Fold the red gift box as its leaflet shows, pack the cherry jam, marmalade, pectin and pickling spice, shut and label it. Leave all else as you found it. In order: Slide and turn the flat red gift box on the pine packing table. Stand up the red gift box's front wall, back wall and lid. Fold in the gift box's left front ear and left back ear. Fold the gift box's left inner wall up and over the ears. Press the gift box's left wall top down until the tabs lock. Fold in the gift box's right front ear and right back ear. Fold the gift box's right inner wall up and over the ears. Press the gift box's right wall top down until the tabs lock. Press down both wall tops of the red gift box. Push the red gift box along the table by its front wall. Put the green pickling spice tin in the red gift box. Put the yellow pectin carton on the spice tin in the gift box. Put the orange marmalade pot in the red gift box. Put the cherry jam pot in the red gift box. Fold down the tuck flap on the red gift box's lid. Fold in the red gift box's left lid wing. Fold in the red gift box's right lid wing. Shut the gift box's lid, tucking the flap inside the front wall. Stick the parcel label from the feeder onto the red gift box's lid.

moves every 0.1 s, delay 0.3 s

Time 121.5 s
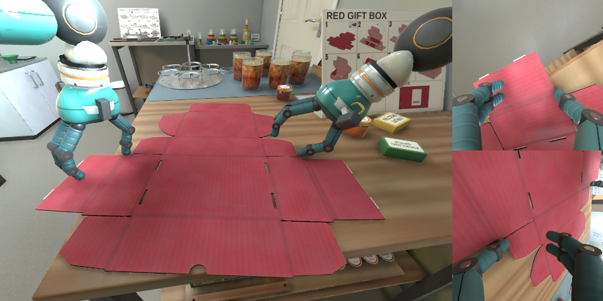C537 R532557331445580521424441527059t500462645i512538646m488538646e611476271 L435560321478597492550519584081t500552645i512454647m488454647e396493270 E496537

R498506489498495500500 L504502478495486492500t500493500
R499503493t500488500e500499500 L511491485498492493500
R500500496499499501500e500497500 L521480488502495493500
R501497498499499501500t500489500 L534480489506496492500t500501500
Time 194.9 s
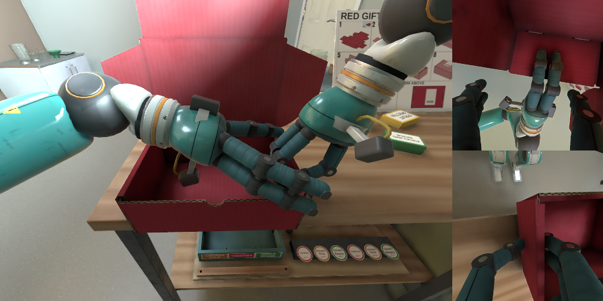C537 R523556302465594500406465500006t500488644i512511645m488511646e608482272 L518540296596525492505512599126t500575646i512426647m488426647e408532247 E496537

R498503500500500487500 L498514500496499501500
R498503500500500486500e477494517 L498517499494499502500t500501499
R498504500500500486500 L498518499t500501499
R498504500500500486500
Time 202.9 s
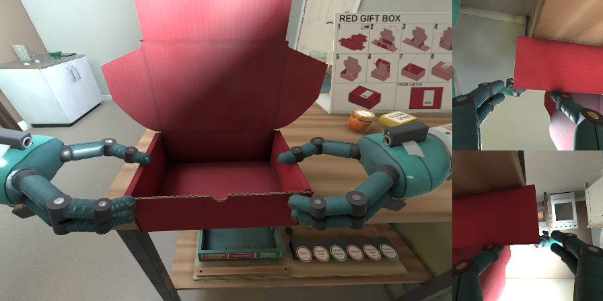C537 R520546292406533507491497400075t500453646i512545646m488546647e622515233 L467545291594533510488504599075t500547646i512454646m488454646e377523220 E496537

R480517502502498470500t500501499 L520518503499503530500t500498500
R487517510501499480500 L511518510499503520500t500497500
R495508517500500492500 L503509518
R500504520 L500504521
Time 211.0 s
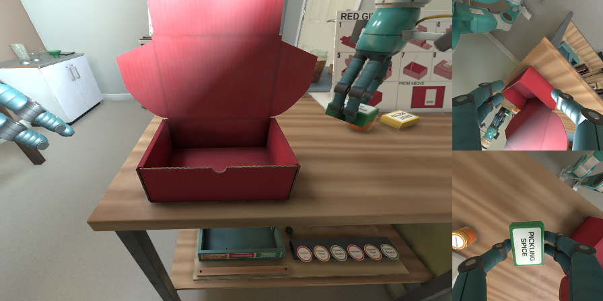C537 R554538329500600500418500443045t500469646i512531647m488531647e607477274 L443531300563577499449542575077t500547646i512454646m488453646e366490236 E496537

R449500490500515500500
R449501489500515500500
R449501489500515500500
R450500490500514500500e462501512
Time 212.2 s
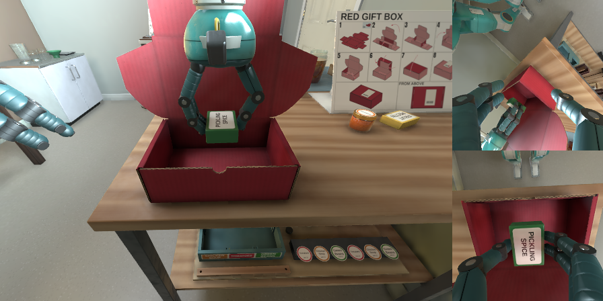C537 R495539317500600499400500499045t500469646i512531647m488531647e564483290 L443531300563577499449542575077t500547646i512454646m488453646e366490236 E496537

R499514500
R498528500
R499536499
R500534500501500500500
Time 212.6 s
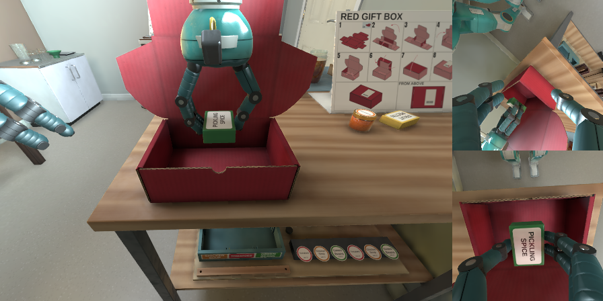C537 R494539317500600499400500499045t500469646i512531647m488531647e564483290 L443531300563577499449542575077t500547646i512454646m488453646e366490236 E496537

R500533500
R500532500
R500523500
R500514500t500511497i500492498m500492498
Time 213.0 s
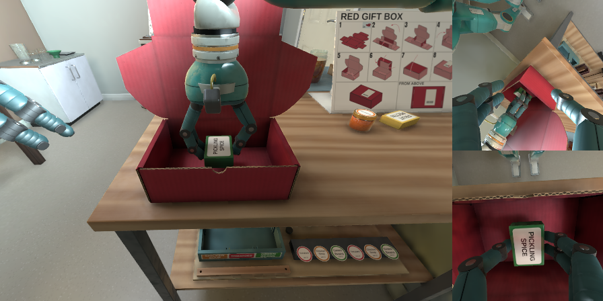C537 R494552317500600500400500499045t500469646i512531647m488531647e563490289 L443531300563577499449542575077t500547646i512454646m488453646e366490236 E496537

Rt500504499i500497499m500497499
R500502500t500499500i500501500m500501500
Rt500498500i500502500m500502500
R500502500t500497500i500503500m500503500
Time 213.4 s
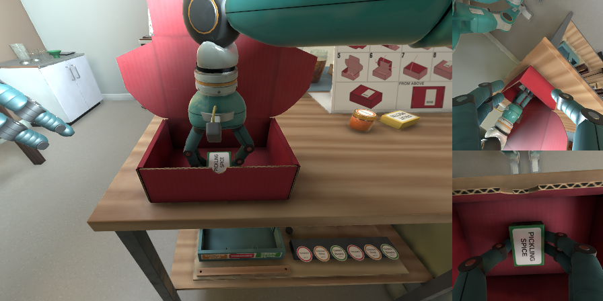C537 R494562317500600500400500499045t500469646i512531646m488531647e562496287 L443531300563577500449542575077t500547646i512454646m488453646e366490236 E496537

Rt500496500i500504500m500504500
Rt500496500i500504500
Ri500502500
hold
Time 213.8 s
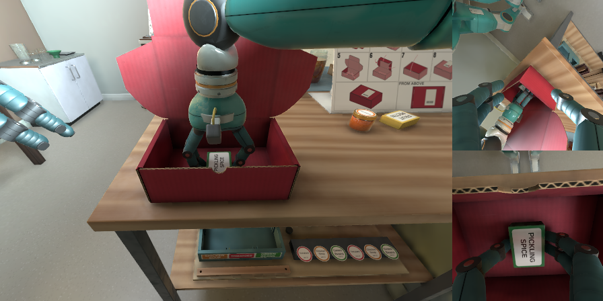C537 R494562317500600500400500499051t500466646i512534646m488534646e562496287 L443531300563577499449543575077t500547646i512454646m488453646e366490236 E496537

hold
R500479500
R501457500e505476508
R503448500
R509453500500501500500t500496500i500504500m500504500
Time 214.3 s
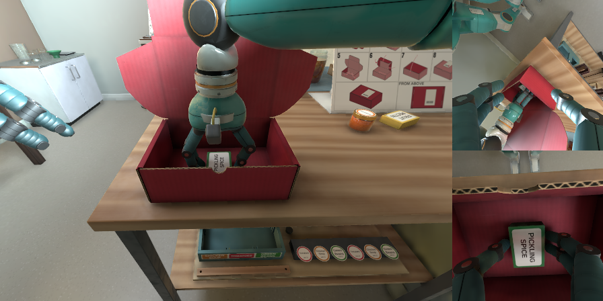C537 R494562317500600500400500499056t500463646i512536646m488536646e562496287 L443531300563577499449542575077t500547646i512454646m488453646e366490236 E496537

R524463500501507500500t500492500i500508500m500508500
R538476500501512499500
R547489500502514499500
R550496501502515500500
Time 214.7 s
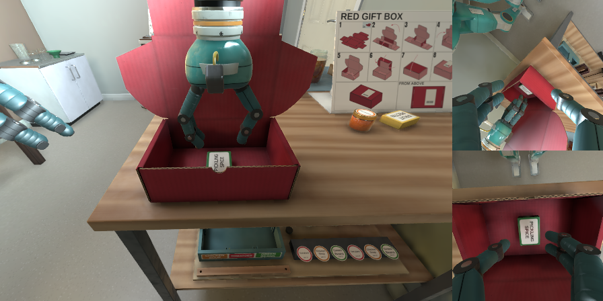C537 R496543317500600500400500499058t500462646i512537646m488537646e565486290 L443531300564577499449542575077t500547646i512454646m488453646e366490236 E496537

R551499501502515500500
R550500501502514499500
R551500501502514499500
R551499501502515499500e539492479
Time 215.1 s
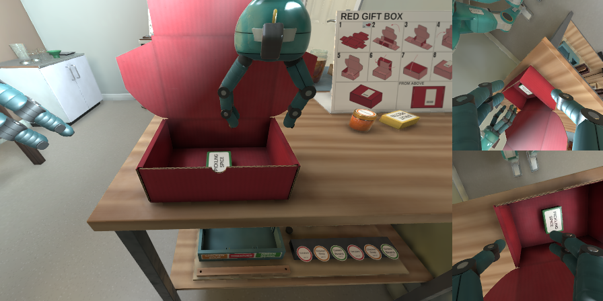C537 R514536317501600504402500519072t500455646i512544646m488544646e582483287 L443531300564577499449543575077t500547646i512454646m488453646e366490236 E496537

R551499501502515499500e537490478
R550499501502514498500
R551501500502515498500
R550499501502515498500
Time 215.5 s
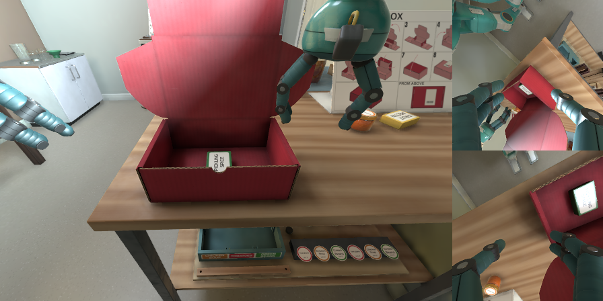C537 R536536317503600507408500540072t500455646i512544646m488544646e600481278 L443531300564577500449542575077t500547646i512454646m488453646e366490236 E496537

R550499501502514499500
R549500501502514499500
R540500500502512498500
R529500500501508499500
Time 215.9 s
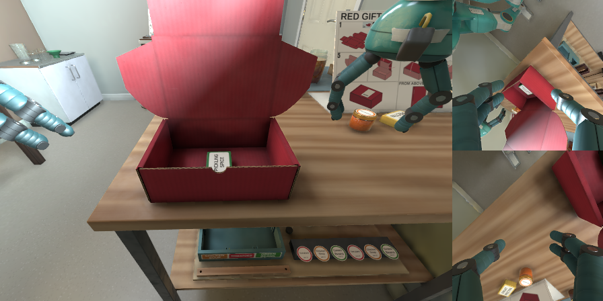C537 R558536317507599509419500559072t500455646i512544646m488544646e614478268 L443531300564577499449542575077t500547646i512454646m488453646e366490236 E496537

R515500500500504499500
hold
R500500501
hold
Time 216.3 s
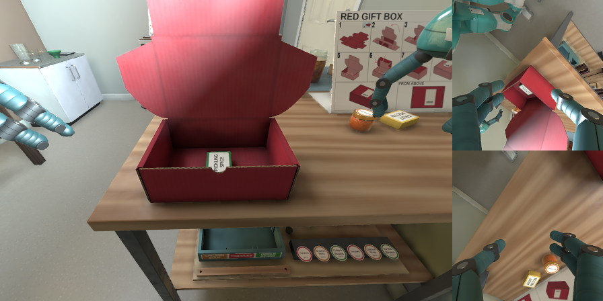C537 R575536317510599510430500572072t500455646i512544646m488544646e622474259 L443531300563577500449542575077t500547646i512454646m488453646e366490236 E496537

hold
B504495500
B511487499
B518479499
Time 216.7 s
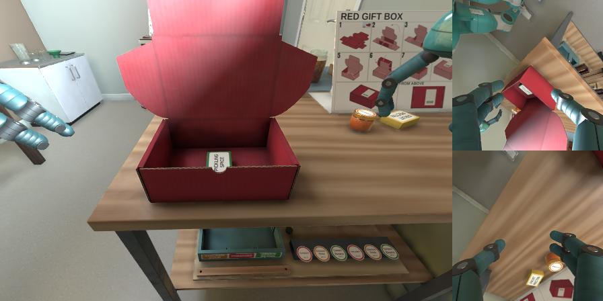C537 R577536317511599509431501573072t500455646i512544646m488544646e622474258 L443531300563577499449542575077t500547646i512454646m488453646e366490236 E496537

B522474499
B522473499
B519477498
B513484499
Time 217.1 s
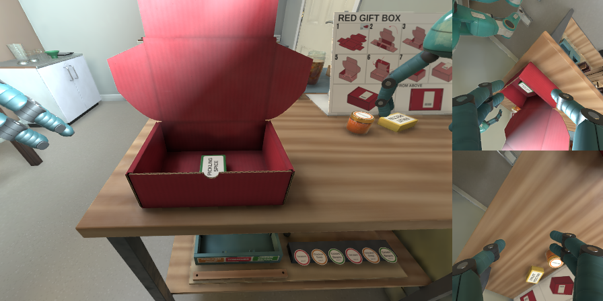C537 R577535317511599510431501572072t500455646i512544646m488544646e623474259 L443531300564577500449542575077t500547646i512454646m488453646e367490237 E496537

R498498498501500500500
hold
R498498498
hold
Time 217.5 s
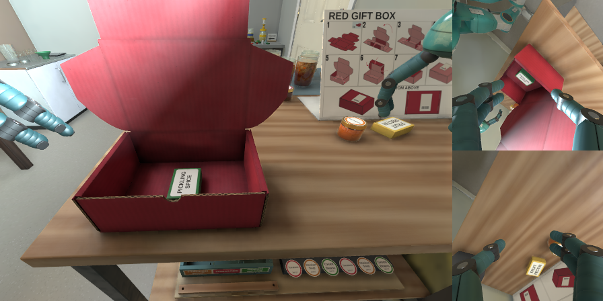C537 R577536317511599509431501572072t500455646i512544646m488544646e622474258 L443531300563577499449542575077t500547646i512454646m488453646e366490236 E496537

hold
hold
hold
hold
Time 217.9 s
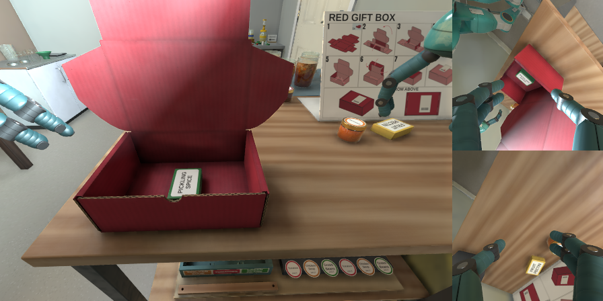C537 R577535317511599510431500572072t500455646i512544646m488544646e623474258 L443531300564577500449542575077t500547646i512454646m488453646e367490237 E496537

hold
hold
R513499516501505499500
R526499531502509498500
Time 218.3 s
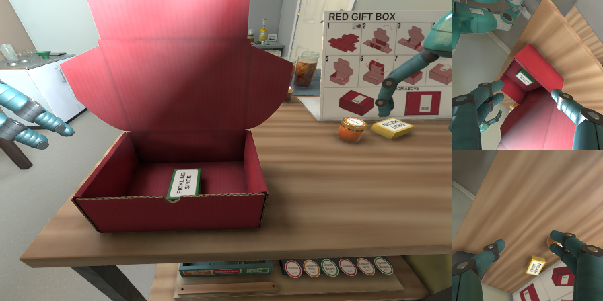C537 R577535317511599510431500572072t500455646i512544646m488544646e623474258 L443531300563577499449542575077t500547646i512454646m488453646e366490236 E496537

R532499537502511497500
R532499538502511497500
R532499538503511497500
R531500537503512496500
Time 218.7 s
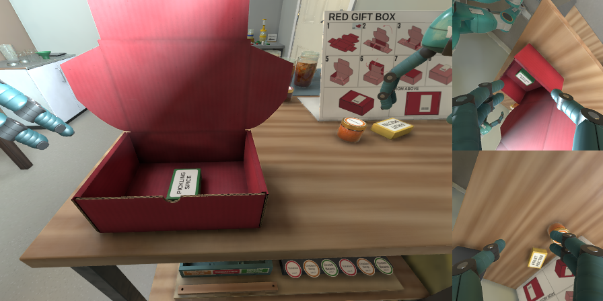C537 R584535325513599511438500578072t500455646i512544646m488544646e621474260 L443531300563577499449542575077t500547646i512454646m488453646e366490236 E496537

R531502537503512496500
R530507536502511496500
R525520530502507497500
R519532524
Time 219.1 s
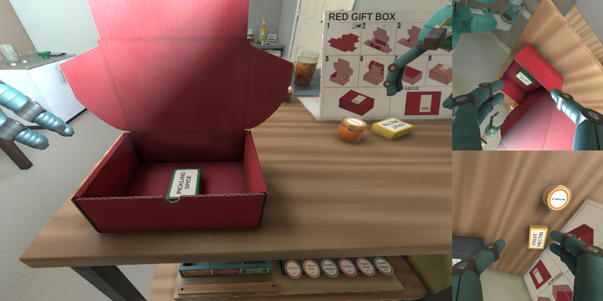C537 R598535341520597511452500588072t500455646i512544646m488544646e616476266 L443531300563577500449542575077t500547646i512454646m488453646e366490236 E496537

R513533515
R508526509
R504514505
R501505502500500500500
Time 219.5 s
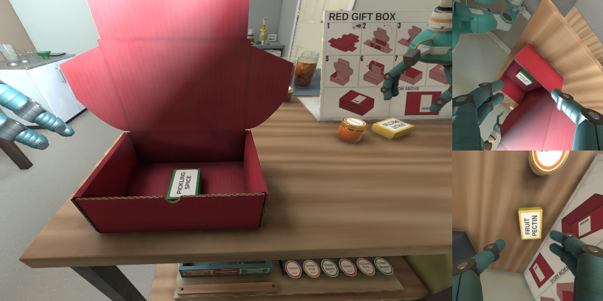C537 R608545353523597510460500592072t500455646i512544646m488544646e607480273 L443531300563577499449542575077t500547646i512454646m488453646e366490236 E496537

hold
hold
hold
hold
